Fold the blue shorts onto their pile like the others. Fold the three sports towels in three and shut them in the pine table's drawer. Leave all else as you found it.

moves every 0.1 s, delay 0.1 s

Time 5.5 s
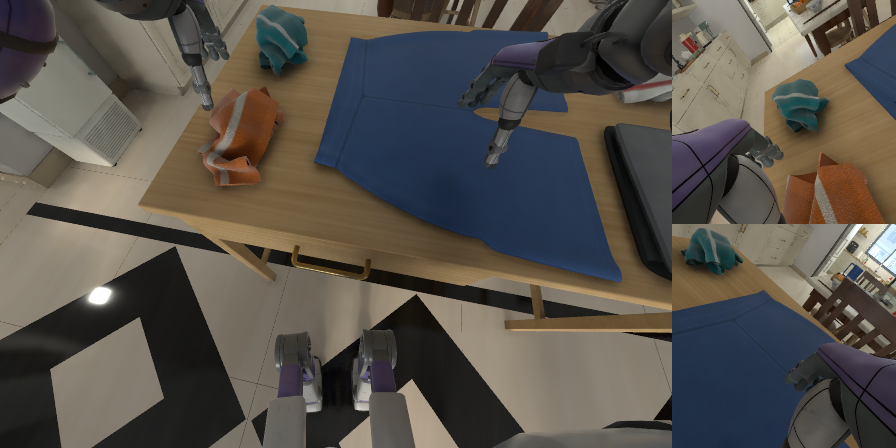C566 R554566318500600500496500600096t515488623i521606624m504606625r487607622e618547263 L455561340500600500504500400096t515512623i521394624m504394625r487393622e397540277 E498566

hold
E490495
E466483
E432467
E398450
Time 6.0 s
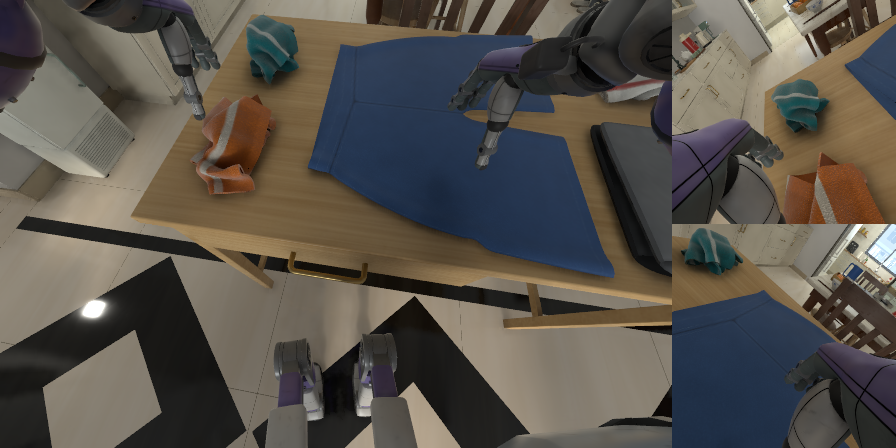C564 R549566321500600500490500599096t515488623i521606624m504606625r487607622e616548270 L448561337500600500510500401096t515512623i521394624m504394625r487393622e394541270 E494564

E375439
E368435
E380441
E408455
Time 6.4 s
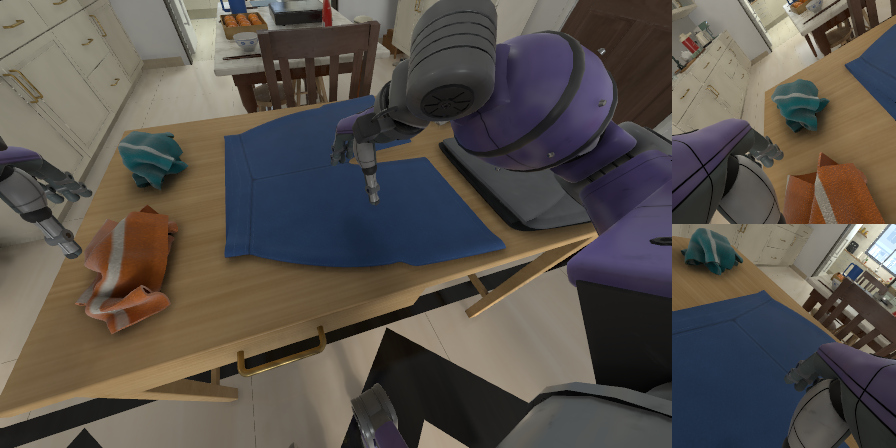C552 R510570330500600500450500586096t515488623i521606624m504606625r487607622e592551311 L412565303500600500550500413096t515512623i521394624m504394625r487393622e390544220 E470552

E445473
hold
hold
hold
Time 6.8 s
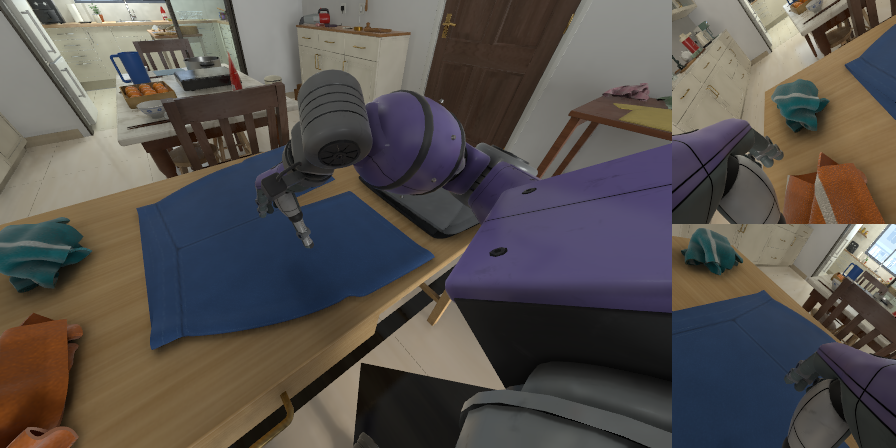C543 R479572326500600500425500566096t515488623i521606624m504606625r487607622e563554334 L394567270500600500575500434096t515512623i521394624m504394625r487393622e400547184 E452543

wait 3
E495497
E476482
E445459
E414436
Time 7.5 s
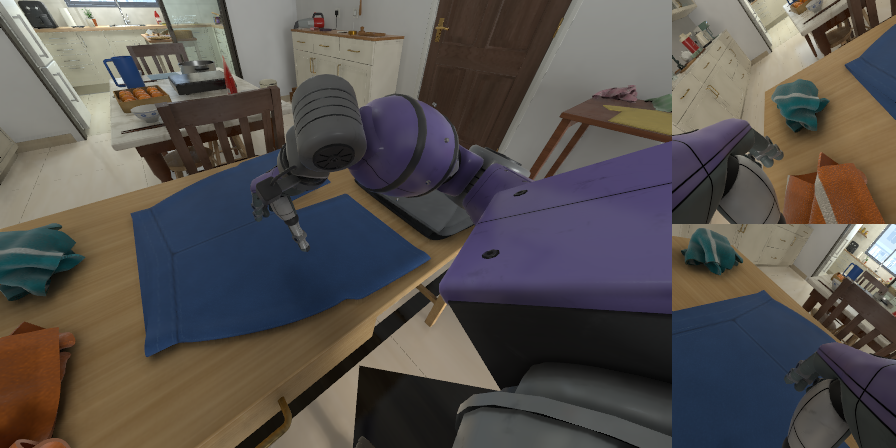C542 R476573325500600500423500564096t515488623i521606624m504606625r487607622e560554335 L393568267500600500576500436096t515512623i521394624m504394625r487393622e401547181 E450542

E396423
E400426
E425445
hold
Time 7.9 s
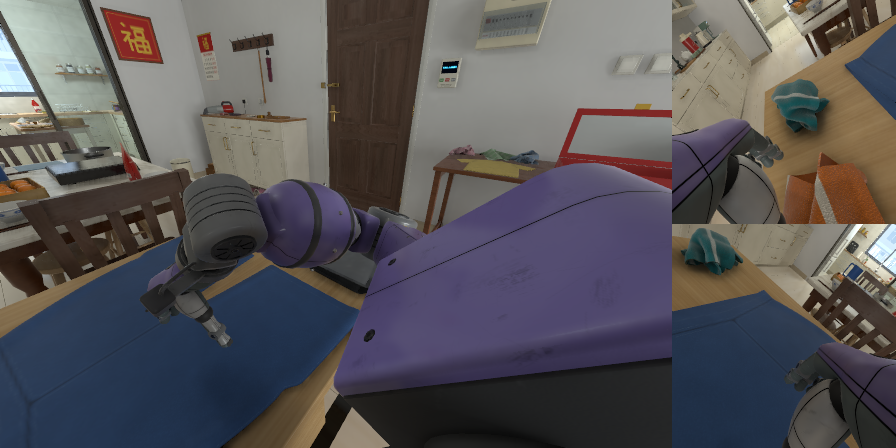C529 R448577311500600500407500537096t515488623i521606624m504606625r487607622e525559347 L388572230500600500593500463096t515512623i521394624m504394625r487393622e422551151 E432529

hold
hold
hold
hold
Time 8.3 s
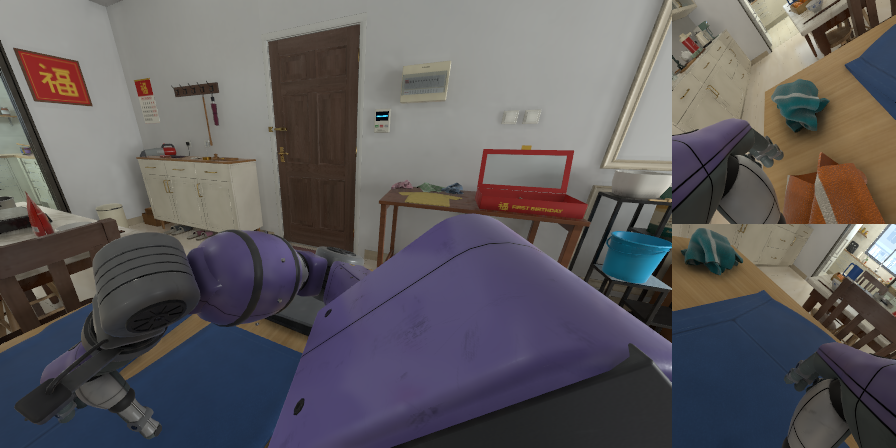C520 R433580298500600500402500518096t515488623i521606624m504606625r487607622e501562348 L390575206500600500598500482096t515512623i521394624m504394625r487393622e439554136 E420520

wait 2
E508500
E528502
E559504
E592507
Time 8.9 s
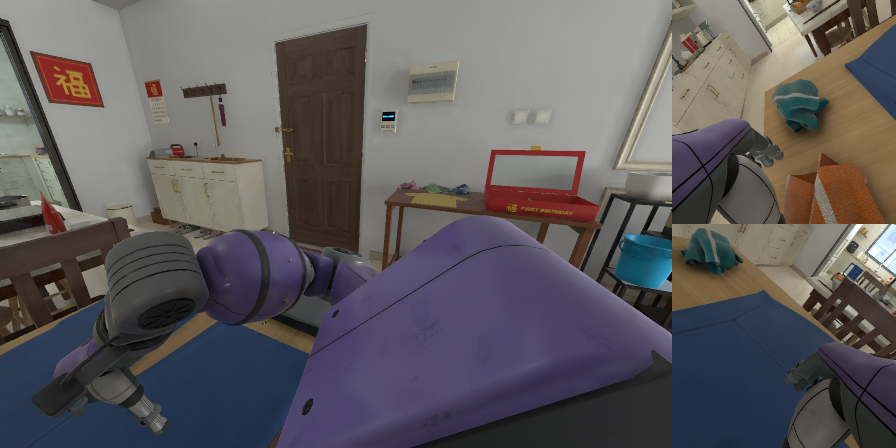C520 R437580302500600500403500523096t515488623i521606624m504606625r487607622e507562348 L389575212500600500597500477096t515512623i521394624m504394625r487393622e435554139 E423520

E622509
E644510
E659511
E664512
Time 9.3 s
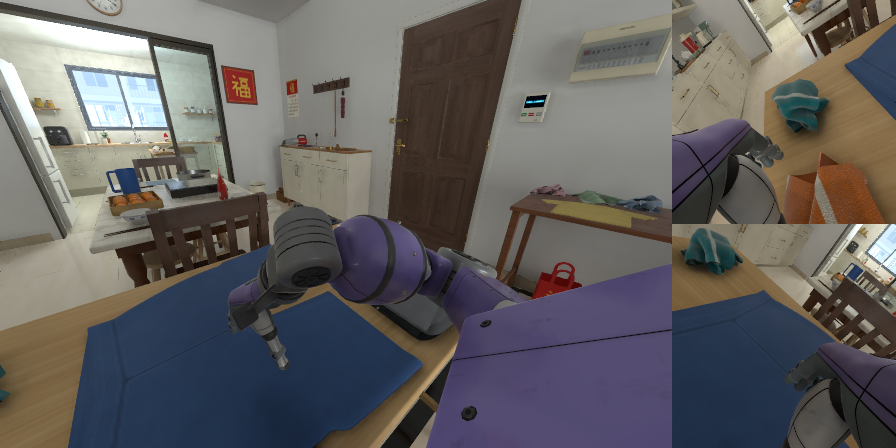C522 R478579324500600500425500566096t515488623i521606624m504606625r487607622e562561332 L394575267500600500575500434096t515512623i521394624m504394625r487393622e400554181 E451522

E656511
E639510
E612508
E580506
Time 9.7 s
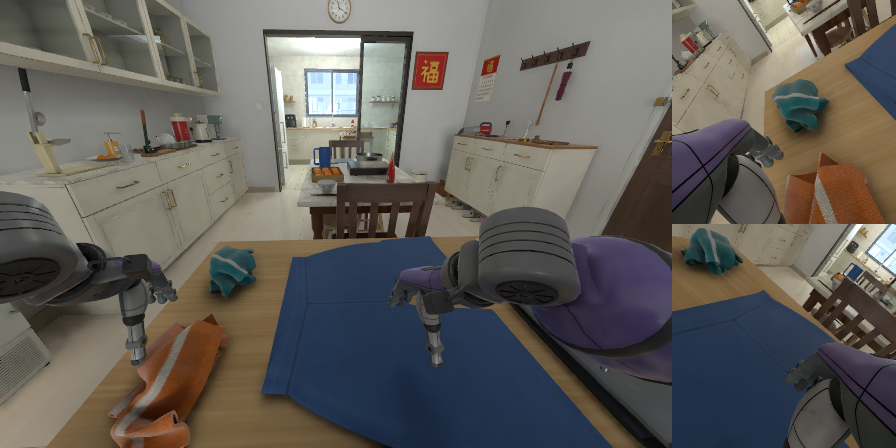C525 R539579320500600500478500598096t515488623i521606624m504606625r487607622e611560276 L437574324500600500521500402096t515512623i521394624m504394625r487393622e391553251 E488525

hold
hold
hold
hold
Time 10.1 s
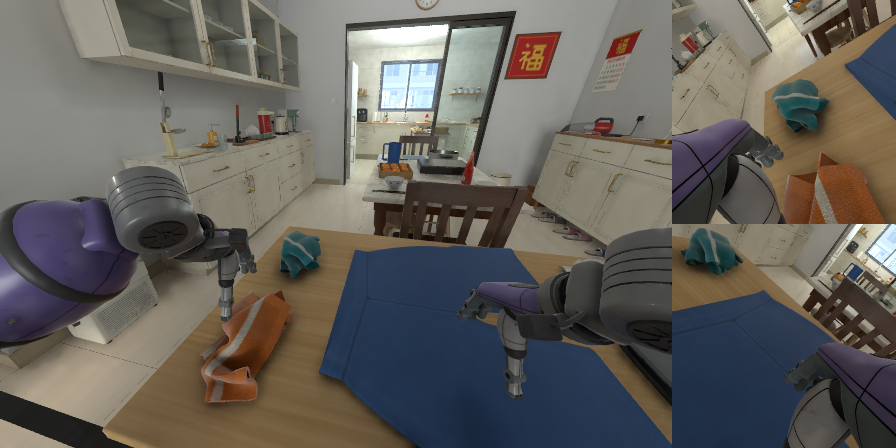C526 R557578310500600500499500600096t515488623i521606624m504606625r487607622e618560252 L458573335500600500500500400096t515512623i521394624m504394625r487393622e398552274 E500526

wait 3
E504500
E522500
E551500
E586500
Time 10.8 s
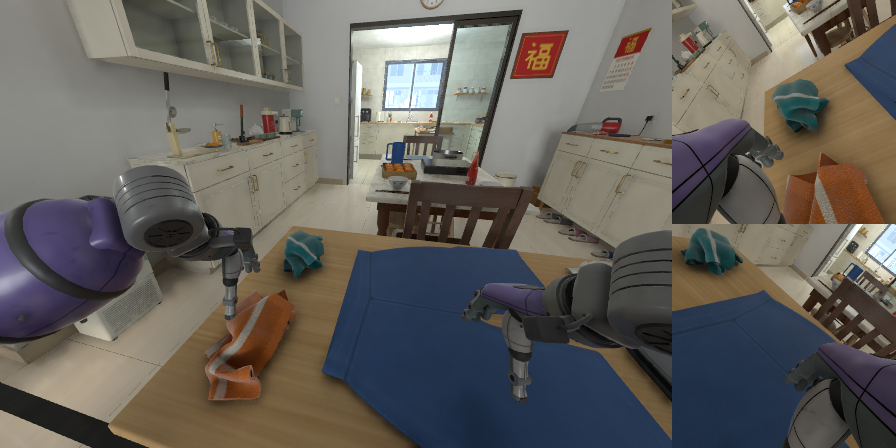C526 R559578309500600500502500600096t515488623i521606624m504606625r487607622e619560250 L461573336500600500498500400096t515512623i521394624m504394625r487393622e399552276 E501526

E618500
E641500
E654500
E653500
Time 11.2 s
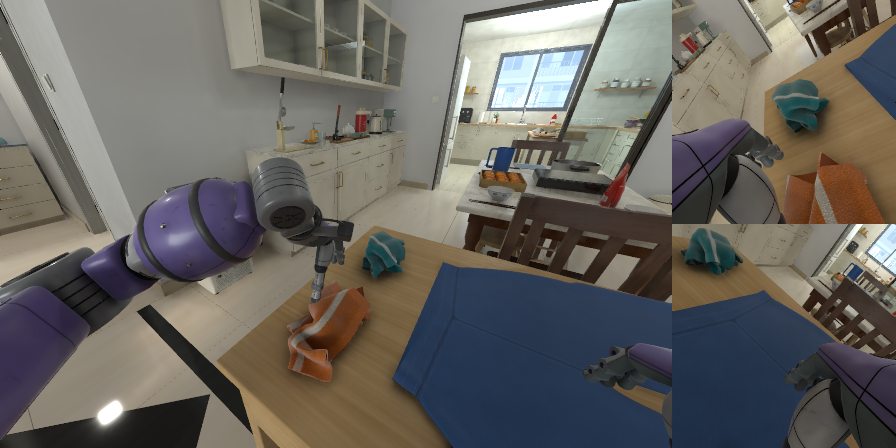C526 R586578279500600500542500591096t515488623i521606624m504606625r487607622e617560201 L507573344500600500458500409096t515512623i521394624m504394625r487393622e426552314 E525526

E640500
E617500
E585500
hold
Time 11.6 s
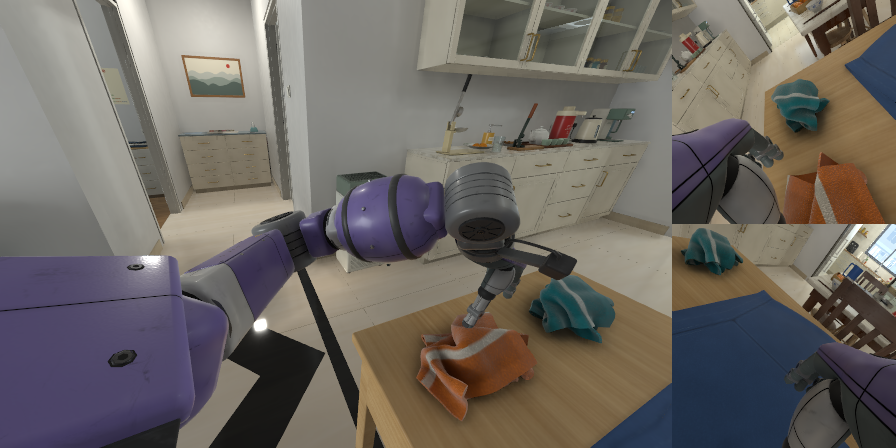C526 R599578224500600500586500552096t515488623i521606624m504606625r487607622e581560141 L570573321500600500414500449096t515512623i521394624m504394625r487393622e487552342 E559526

hold
hold
hold
hold
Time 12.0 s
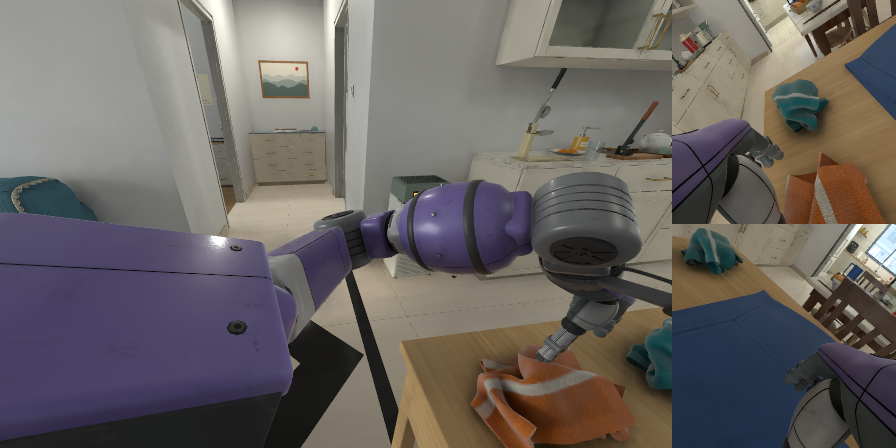C526 R596578207500600500593500537096t515488623i521606624m504606625r487607622e565560129 L584573308500600500407500464096t515512623i521394624m504394625r487393622e506552343 E569526

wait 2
B501499499
B504495495
B510488487
B516480479
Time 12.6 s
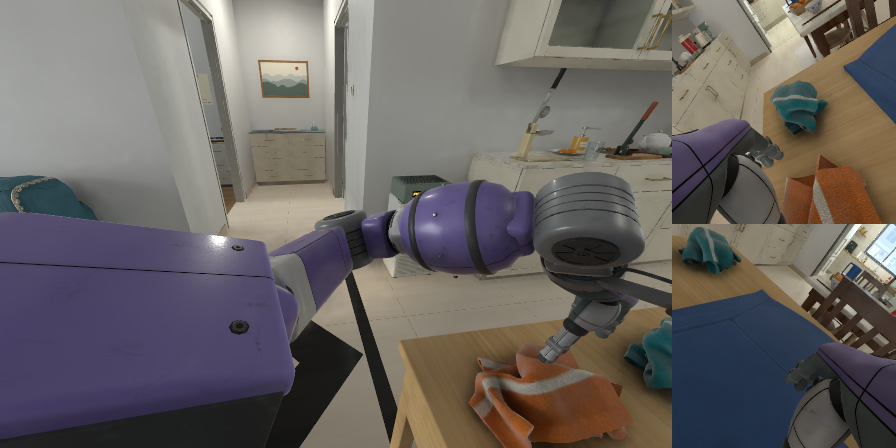C526 R596578207500600500593500536096t515488623i521606624m504606625r487607622e565560129 L585573308500600500407500464096t515512623i521394624m504394625r487393622e506552342 E569526

B521473473
B524468468
B527465464
B528464462
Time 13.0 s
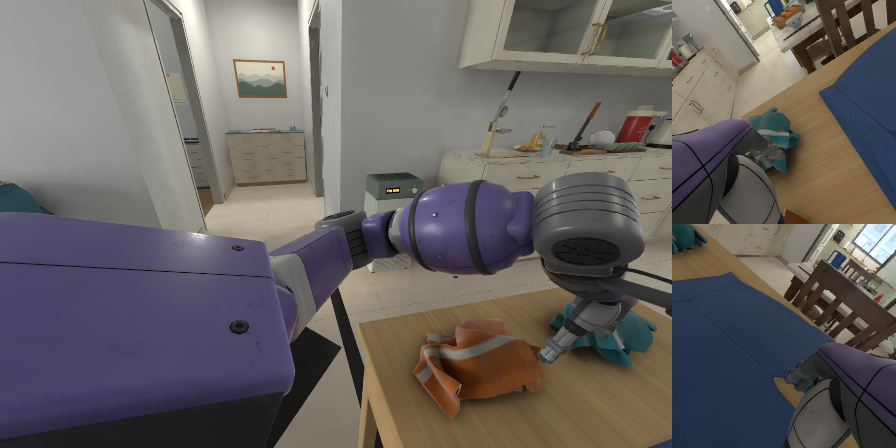C526 R596578207500600500593500536096t515488623i521606624m504606625r487607622e564560131 L585573308500600500407500464096t515512623i521394624m504394625r487393622e502552344 E569526

B528464463
B527465464
B525468467
B521473472
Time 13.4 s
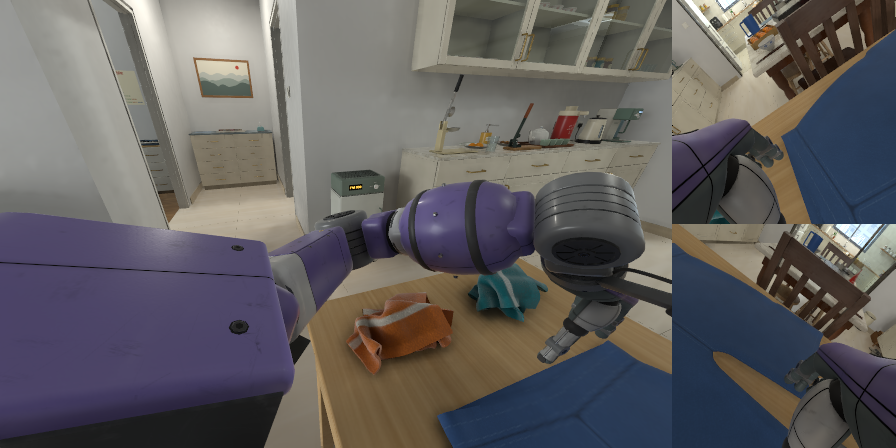C526 R596578207500600500593500536096t515488623i521606624m504606625r487607622e564560131 L585573308500600500407500464096t515512623i521394624m504394625r487393622e502552344 E569526

B516479478
B510487486
B505494493
hold
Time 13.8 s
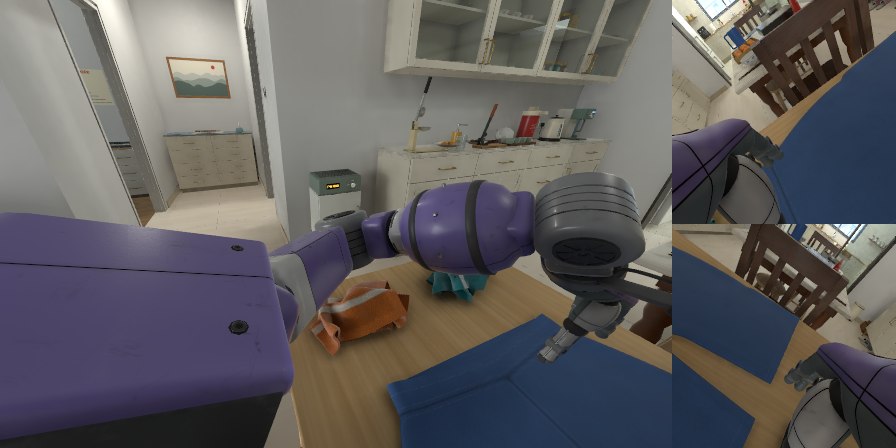C526 R596578207500600500593500536096t515488623i521606624m504606625r487607622e564560130 L585573308500600500407500464096t515512623i521394624m504394625r487393622e505552343 E569526

hold
hold
hold
hold
E496501
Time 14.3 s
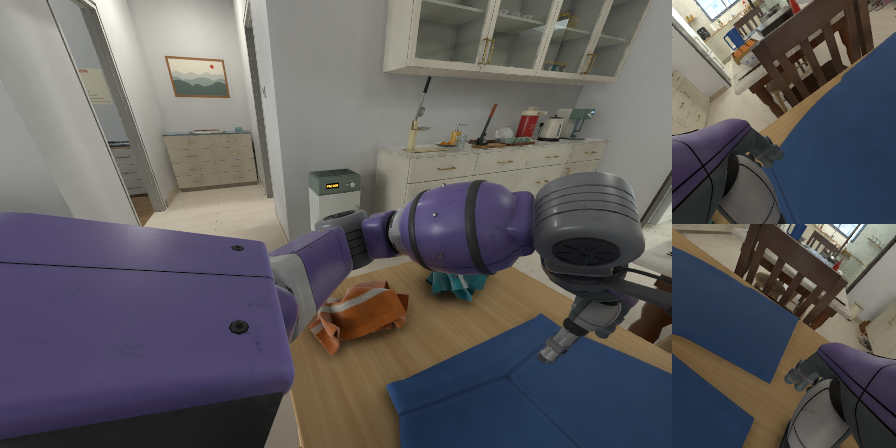C526 R596578207500600500593500536096t515488623i521606624m504606625r487607622e565560129 L585573308500600500407500464096t515512623i521394624m504394625r487393622e506552343 E569526

E482504
E459509
E431516
E403522
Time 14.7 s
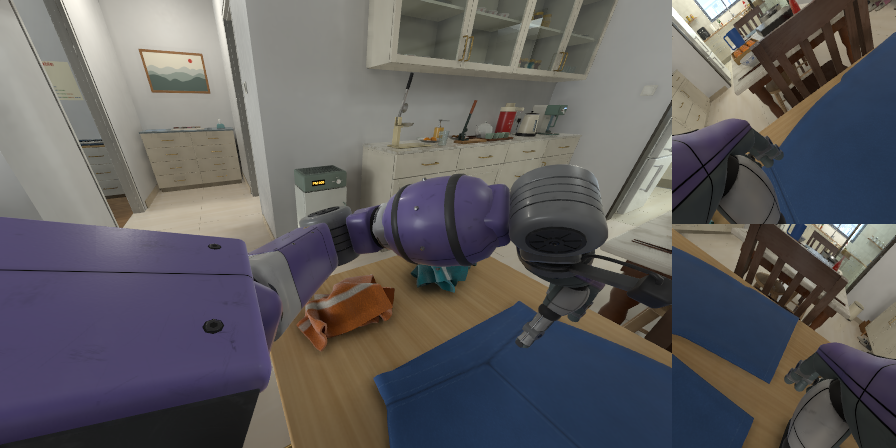C527 R598578216500600500590500545096t515488623i521606624m504606625r487607622e573559135 L577573315500600500410500456096t515512623i521394624m504394625r487393622e496552343 E564527

E376529
E353534
E336538
E324541
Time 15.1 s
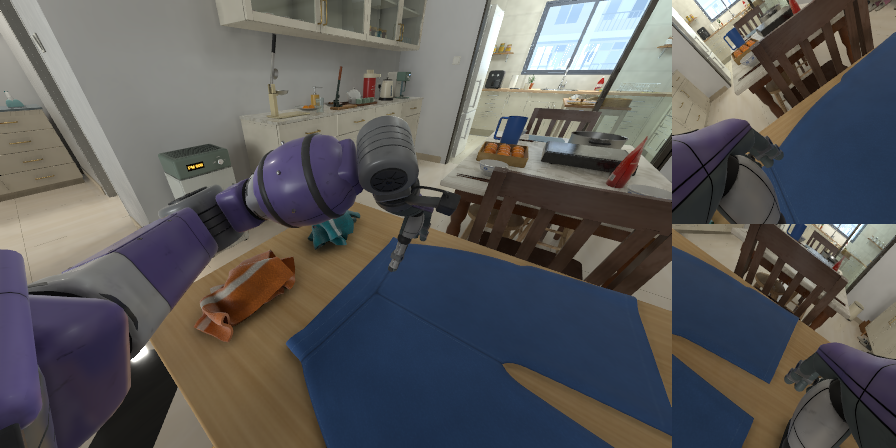C534 R593575265500600500557500582096t515488623i521606624m504606625r487607622e610557182 L527571342500600500443500418096t515512623i521394624m504394625r487393622e442550326 E535534

E318542
E318542
E323541
E335538
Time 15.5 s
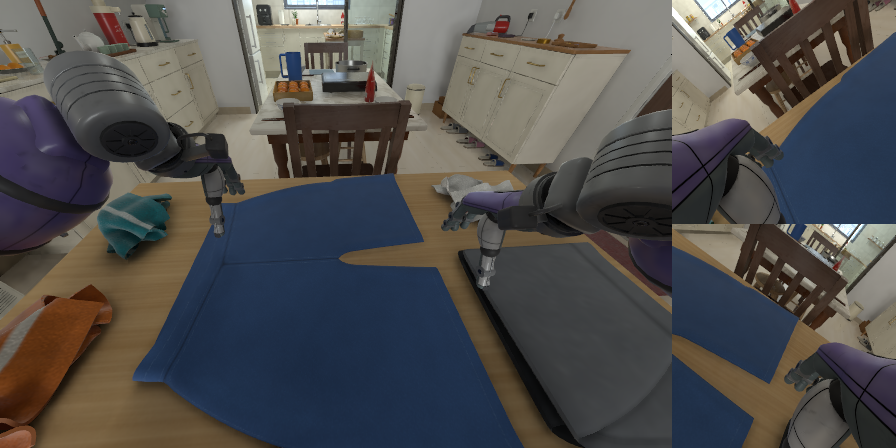C544 R545572319500600500486500599096t515488623i521606624m504606625r487607622e614554270 L444567330500600500514500401096t515512623i521394624m504394625r487393622e393546261 E492544

E352534
E374529
E400523
E429517
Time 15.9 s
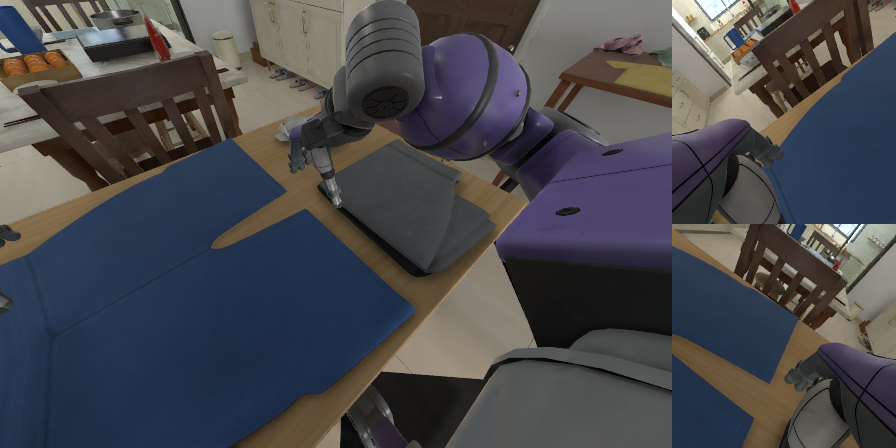C552 R487570329500600500431500573096t515488623i521606624m504606625r487607622e572551329 L398565280500600500569500427096t515512623i521394624m504394625r487393622e396544194 E457552

hold
hold
hold
hold
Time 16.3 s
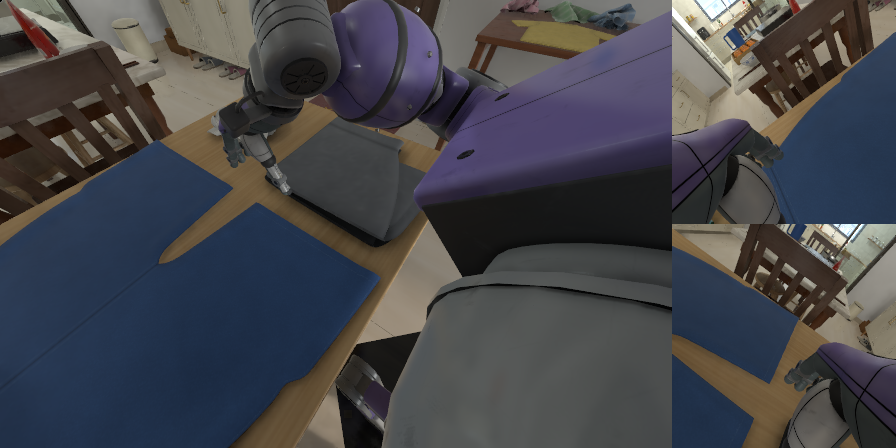C554 R469569325500600500419500558096t515488623i521606624m504606625r487607622e552550341 L391564261500600500581500441096t515512623i521394624m504394625r487393622e405543176 E446554

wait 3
E502500
E519500
E549500
E585500
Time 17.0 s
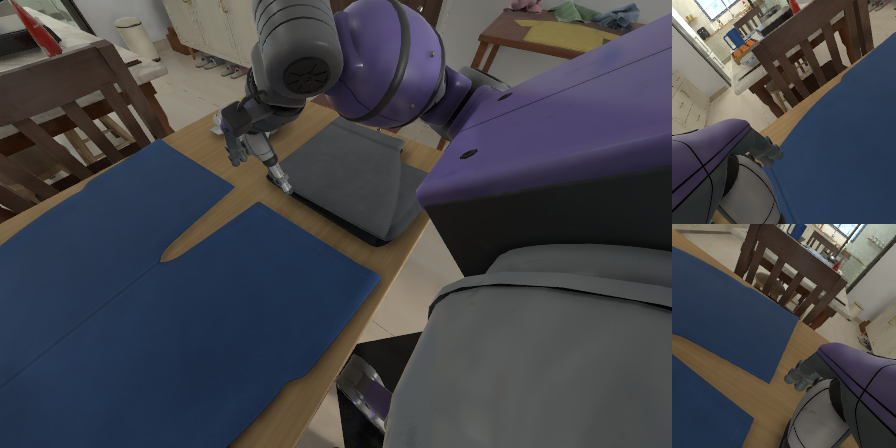C554 R472569326500600500421500561096t515488623i521606624m504606625r487607622e555550340 L392564264500600500579500439096t515512623i521394624m504394625r487393622e403543179 E447554

E617500
E636500
E641500
E630500
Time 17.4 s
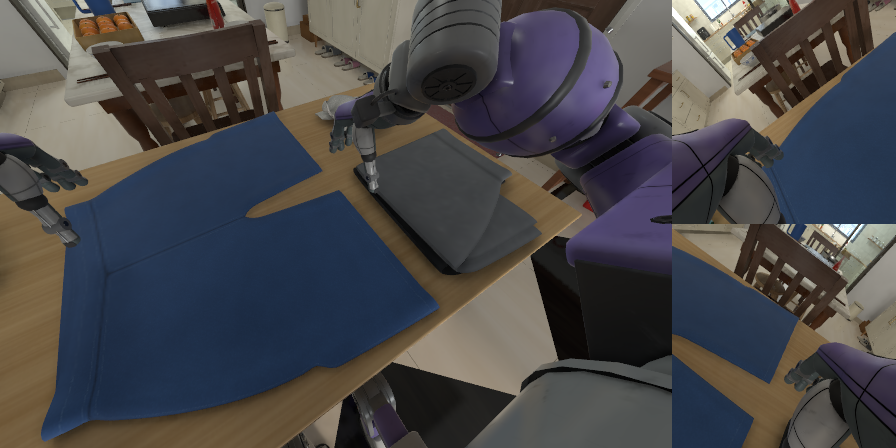C554 R516569330500600500456500590096t515488623i521606624m504606625r487607622e597550305 L417564310500600500544500410096t515512623i521394624m504394625r487393622e389543228 E474554

E605500
E569500
hold
hold
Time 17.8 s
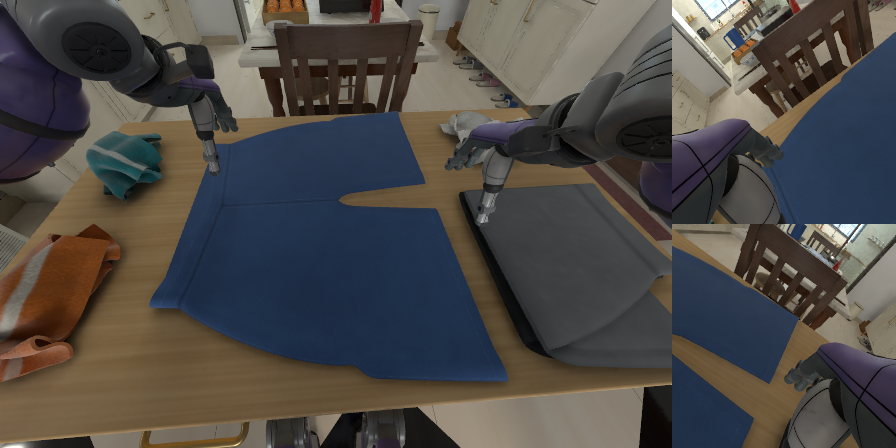C554 R555569315500600500497500600096t515488623i521606624m504606625r487607622e618550259 L456564338500600500503500400096t515512623i521394624m504394625r487393622e397543275 E498554

hold
hold
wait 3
R499500500500500501500
R496501501499501503500
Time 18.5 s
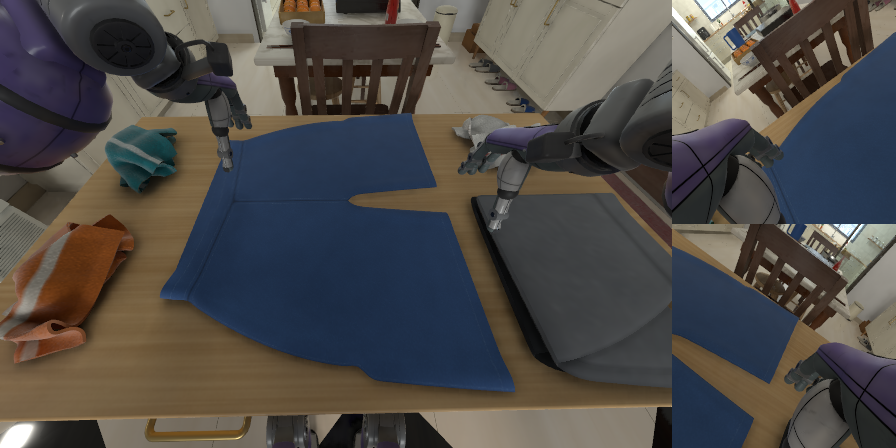C554 R557569314500600500500500600096t515488623i521606624m504606625r487607622e619550256 L459564339500600500500500400096t515512623i521394624m504394625r487393622e398543278 E500554

R492503501497502507500e499501501
R486505502495503512500e499501501
R480506503493505518500e499501501
R475506504490507522500e498503503
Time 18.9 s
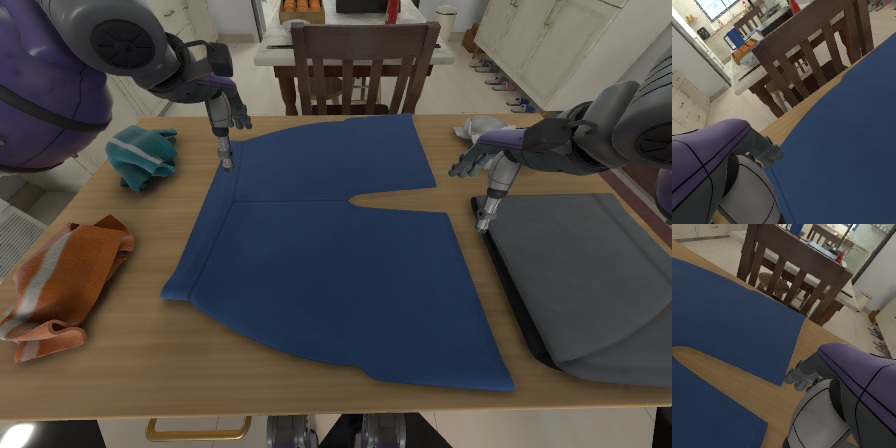C554 R552570314488599495503505600096t515488623i521606624m504606625r487607622e618551256 L459564339500600500500500400096t515512623i521394624m504394625r487393622e398543278 E500554

R471504505487510527500e497504504
R467500506485513531500e497504504
R464497507481515535500e497505504
R463492510477519539500e496505504
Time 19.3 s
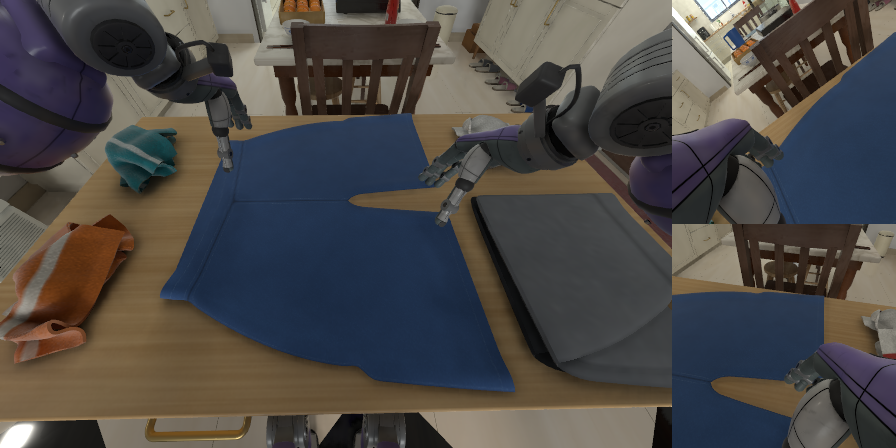C554 R539571316449584482511527596096t515488623i521606624m504606625r487607622e617552258 L459564339500600500500500400096t515512623i521394624m504394625r487393622e398543278 E500554

R465487515473522542500e496506504
R468480522468526545500e495506505
R474476531463529548500e495506505
R483473541459532550500e494506506
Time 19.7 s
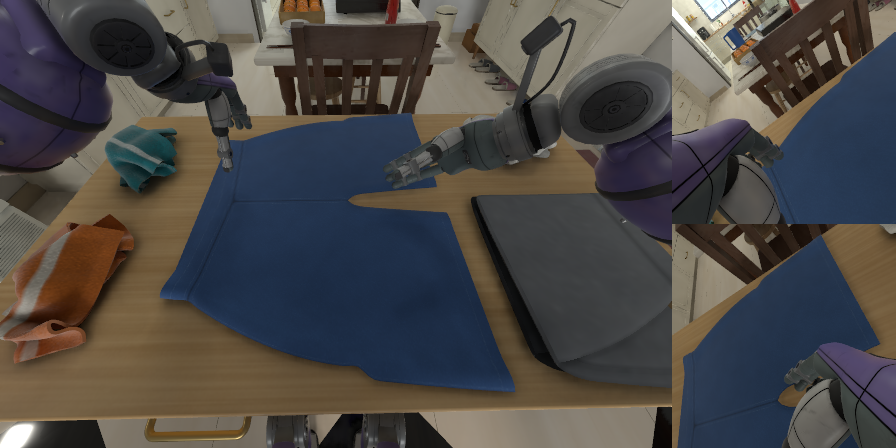C554 R523563322407531482510569571096t515488623i521606624m504606625r487607622e615555260 L459564339500600500500500400096t515512623i521394624m504394625r487393622e398543278 E500554

R496474551454534552500e494507506
R510479560451535552500e493507506
R524488568447536554500e492507507
R539501574445537557500e492507507
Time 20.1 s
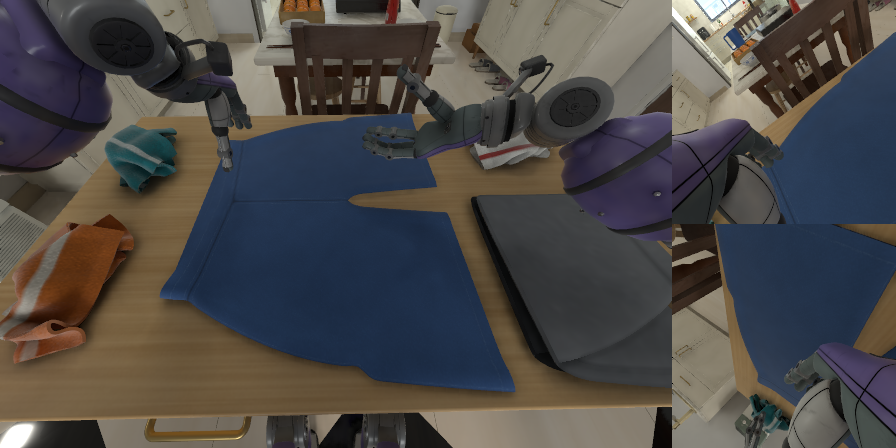C554 R523550346412464532468593518096t515488623i521606624m504606625r487607622e612557263 L459564339500600500500500400096t515512623i521394624m504394625r487393622e398543278 E500554

R552516575444538559500e492508507
R564532571445539560500e492507507
R572547563448541561500
R574548556455543561500
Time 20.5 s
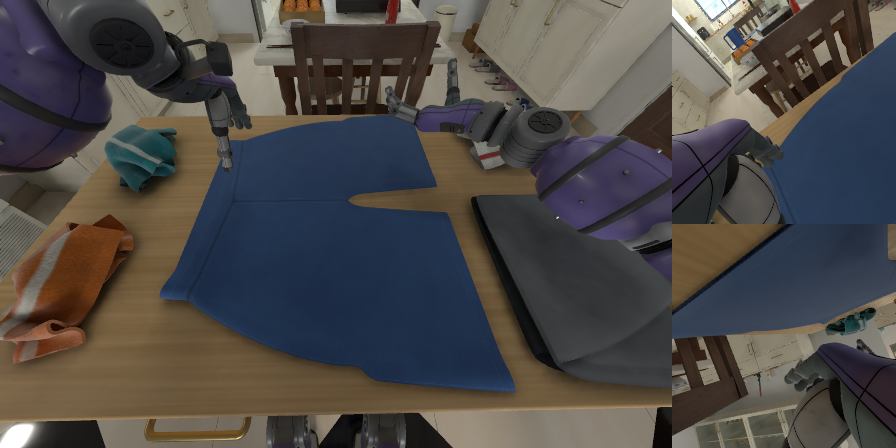C554 R543556375473464589413549493096t515488623i521606624m504606625r487607622e608560266 L459564339500600500500500400096t515512623i521394624m504394625r487393622e398543278 E500554

R558525549470541553500
R536494544483537542500
R516474537490532532500e473490534
R505471529491529527500e470487534
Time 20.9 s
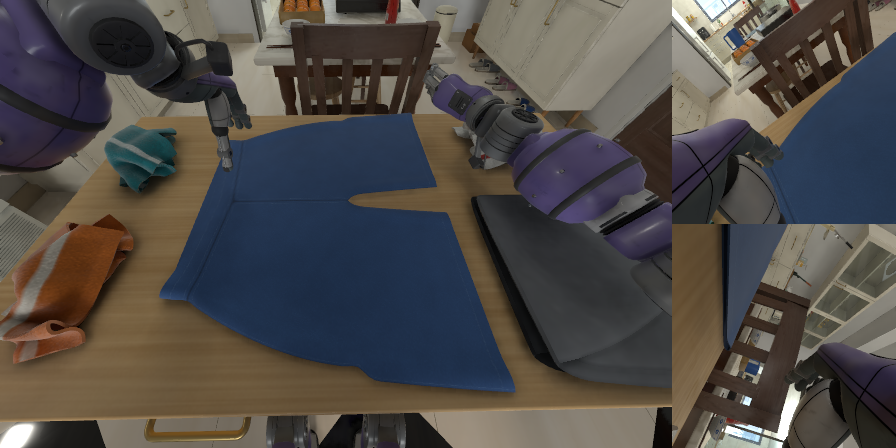C554 R571567398540518590413478544096t515488623i521606624m504606625r487607622e602561274 L459564339500600500500500400096t515512623i521394624m504394625r487393622e398543278 E500554

R498475521489526525500
R491480514487523523500
R486486507485521523500e470479528
R484495503481520526500e469476526
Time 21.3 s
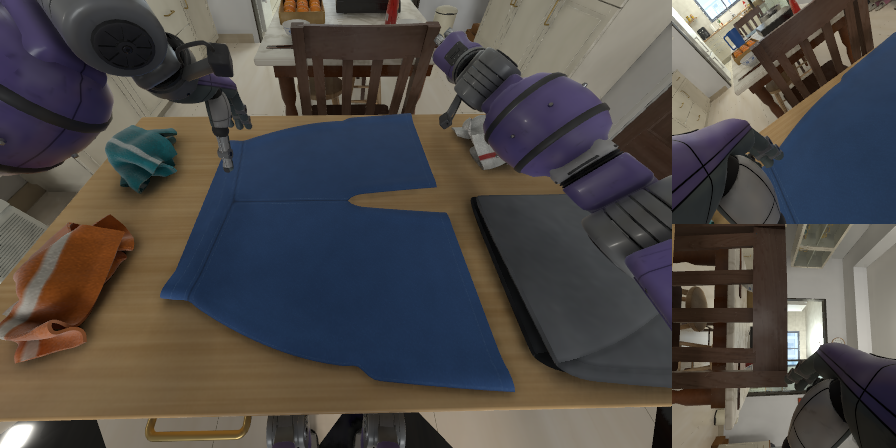C554 R571560406557549566446462575096t515488623i521606624m504606625r487607622e590555287 L459564339500600500500500400096t515512623i521394624m504394625r487393622e398543278 E500554

R485506500479517529500e471478521
R483513497480514530500e473481517
R480514494481511529500e476484514
R476511492482509527500e478484511
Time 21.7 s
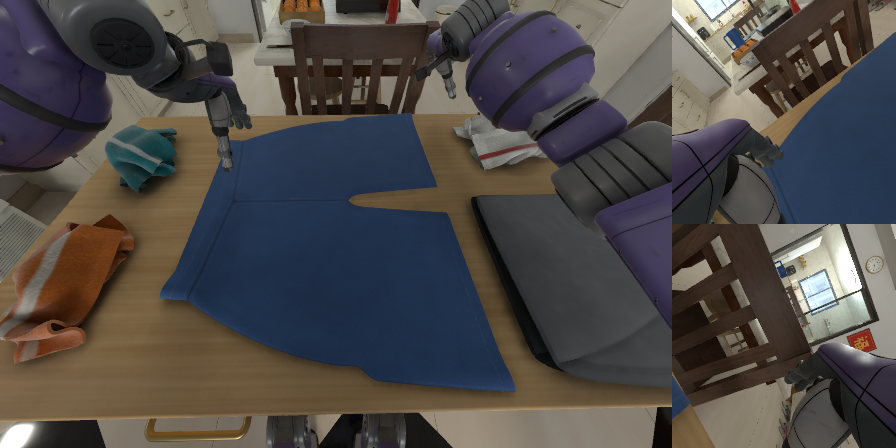C554 R563564404541584535479472594096t515488623i521606624m504606625r487607622e578546296 L459564339500600500500500400096t515512623i521394624m504394625r487393622e398543278 E500554

R474509491483507524500e479485510
R474506490485506521500e482486508
R477504490488504517500e487489506
R479502491490503514500
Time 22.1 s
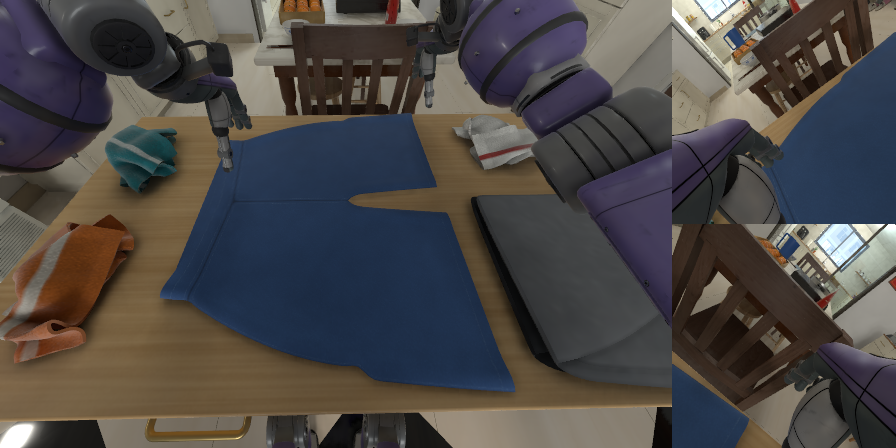C554 R552568399513599510495490599096t515488623i521606624m504606625r487607622e570540300 L459564339500600500500500400096t515512623i521394624m504394625r487393622e398543278 E500554

R484501493492502510500
R490501495495501506500
R495499498498500503500
hold
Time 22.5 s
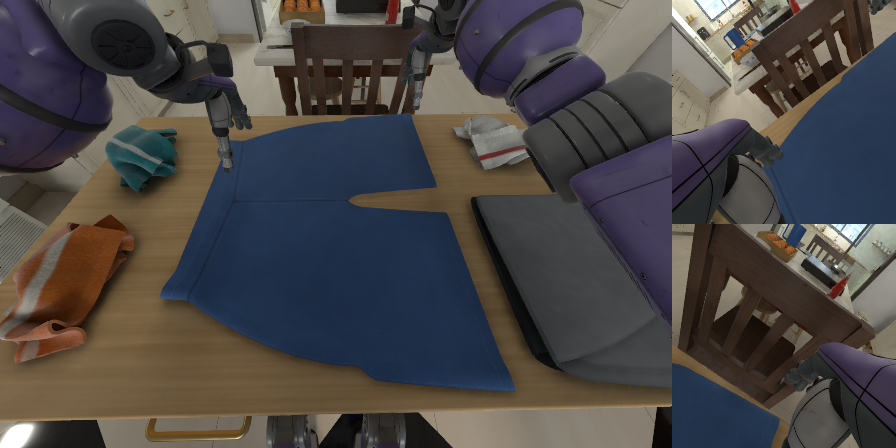C554 R546569396500600500498500600096t515488623i521606624m504606625r487607622e566538301 L459564339500600500500500400096t515512623i521394624m504394625r487393622e398543278 E500554

hold
hold
R500502500t500502501i500499501m500499500r500498500 L498502504t500498500i500501500m500501500r500502500
R500503500t500510503i500495502m500497501r500495500 L496504508t500490503i500505502m500503501r500505500
R500505500t500504501i500496501m500495500 L493507512t500496501i500504501m500505500
